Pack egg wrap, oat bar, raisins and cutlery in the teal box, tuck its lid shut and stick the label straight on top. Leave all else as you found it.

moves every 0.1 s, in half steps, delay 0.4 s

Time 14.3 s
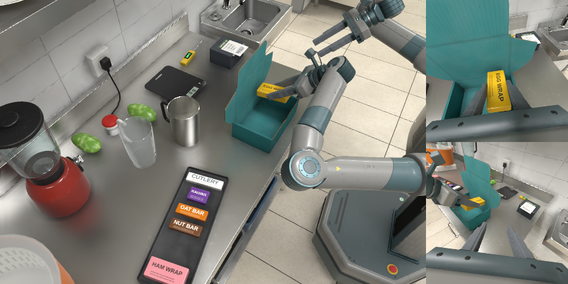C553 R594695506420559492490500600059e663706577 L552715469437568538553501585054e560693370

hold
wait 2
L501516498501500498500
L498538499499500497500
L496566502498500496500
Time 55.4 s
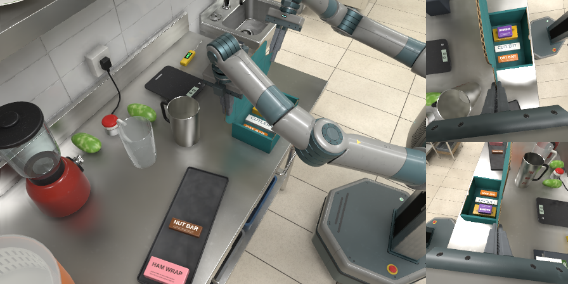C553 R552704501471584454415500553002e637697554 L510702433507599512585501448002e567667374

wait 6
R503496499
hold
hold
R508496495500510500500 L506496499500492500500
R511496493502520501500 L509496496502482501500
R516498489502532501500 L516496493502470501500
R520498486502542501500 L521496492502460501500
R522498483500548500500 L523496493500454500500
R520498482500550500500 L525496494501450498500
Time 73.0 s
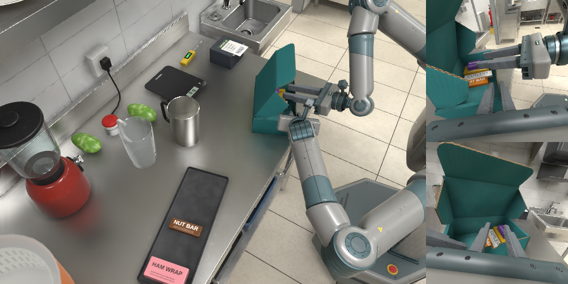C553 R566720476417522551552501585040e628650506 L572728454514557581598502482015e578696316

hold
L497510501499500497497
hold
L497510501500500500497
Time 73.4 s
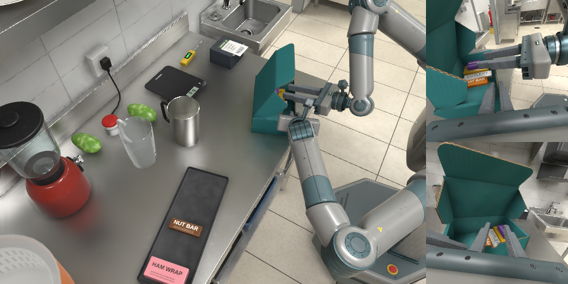C553 R566719476417522551552501585040e628650506 L572729454515557581598501481010e578696316

hold
L500510500500500500500
hold
L500510500498500499497
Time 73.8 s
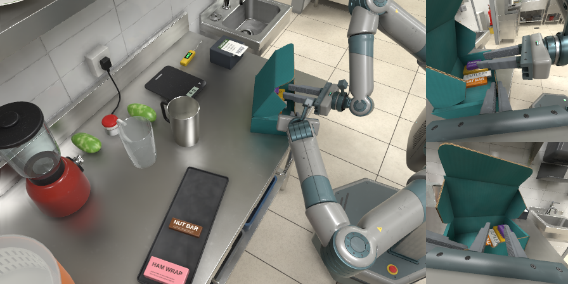C553 R566720476417522551552501585040e628650506 L572728454515557581598500481003e578696317

hold
hold
L500510500499502502505
hold
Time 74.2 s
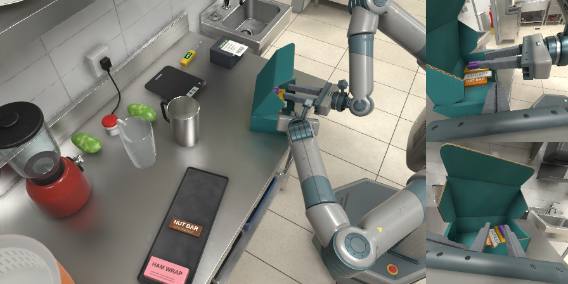C553 R566720476417522551552501585040e628650506 L572728454515557581598500482002e578696316

hold
hold
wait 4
R512498496498500496500e506488494 L499510497
R521498489495500492500e511478490 L495510492498504499500
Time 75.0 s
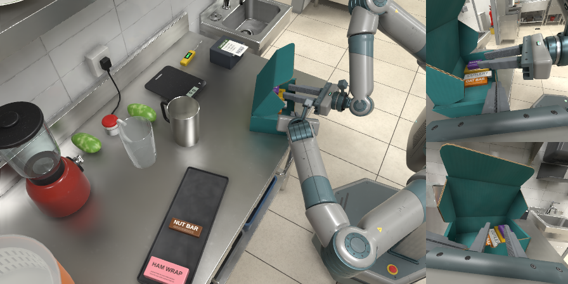C553 R566720476417522551552501585040e628650506 L572728454515557581598500482003e578696316

R531496484493500489500e516472493 L490510487497508501500
R533496480492500486507 L485510479497512501500
R529496483491500485500 L479510473499516502500
R522496488491500485510 L474510465499518502500
R514498492491500485500 L469510462499522502500
R508498495491500485510 L467510458497522501500e497512505
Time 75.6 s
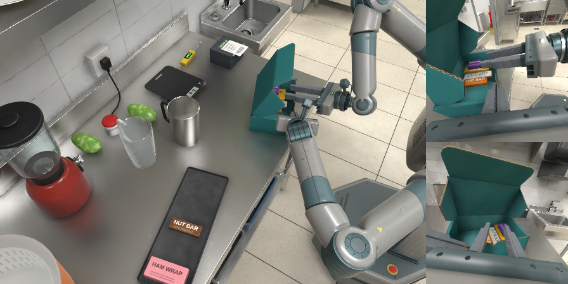C553 R569719474418527550552501585041e630646505 L571728453517557580598500479003e578697316

R503500499491500485500 L465510457497524501500e494510506
R503500499491500485511e509496527 L463510456499524502500
R502500501491502485500e506498520 L465510457499524502500e492510514
R503502499491500485510 L467510461499522502500
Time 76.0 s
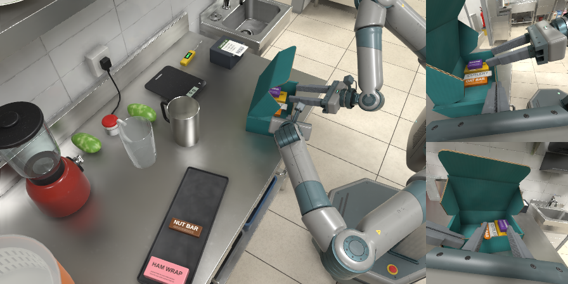C553 R572719472420535549552501585057e631645507 L568728449524557579596500470003e578699316

R503498499491500485500 L472510466499518502500
R503498499491500485507 L475510473499516502500
R503500499491500488500 L480510479499512502500
R503500499495500490500 L484510483
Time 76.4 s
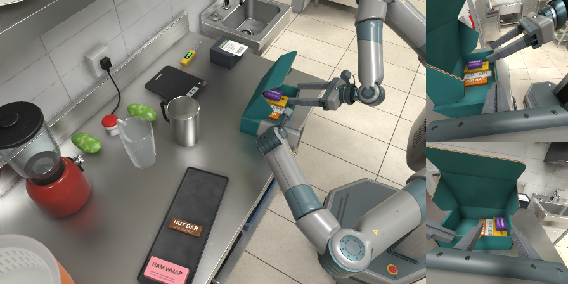C553 R573719472424545547553500585088e633644512 L562728442536557574590500456003e576701318

R502500501495500492500
R502498501498500496500
hold
hold
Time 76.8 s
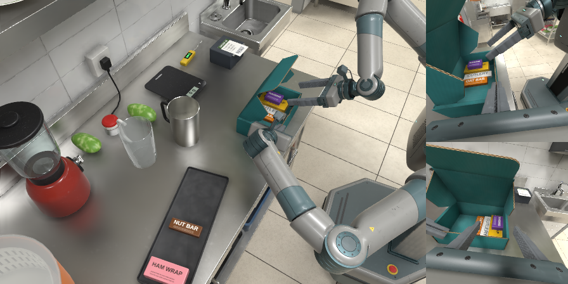C553 R573719472428553544553501585095e635644516 L558728438543557570585500448003e575702320

hold
hold
R500500500
hold
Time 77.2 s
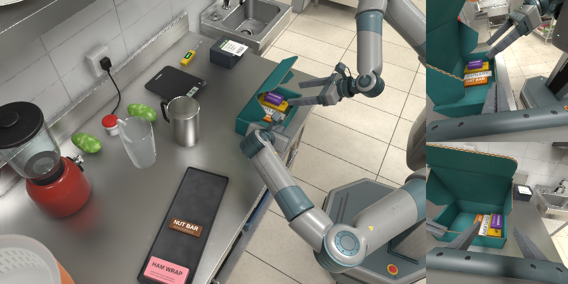C553 R573719472429556544553500585095e635644517 L557728437543557570585501447003e575702320

R498500499
hold
R500500500
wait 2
R495508516499500497500 L498508496
R488516530
R482524545499500494500 L499506497
R478528547496498495500 L499504497
R477530542e504522540 L501502498
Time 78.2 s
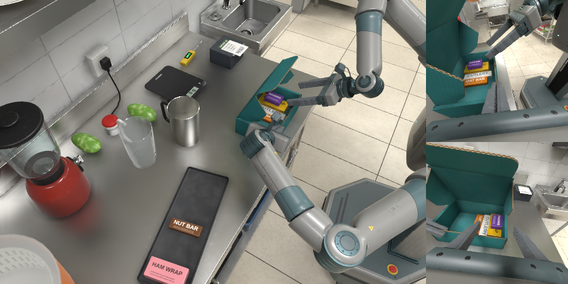C553 R573719472429556544553500585095e635644517 L557728437543557570585501447003e575702320

R477528533498498496500e501522529
R478526524
R477524521
R477524519
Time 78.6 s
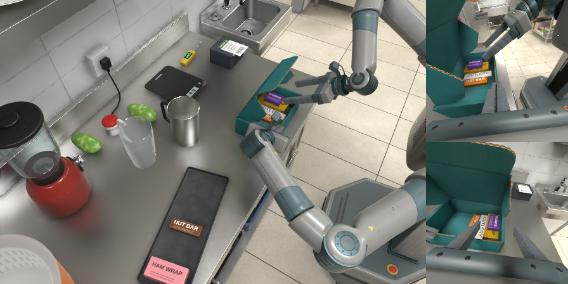C553 R570723478431558543552500585095e635648524 L557728437543557570585500447003e575702320

R477524519
R477524519498500499500
R477524519
R478522517
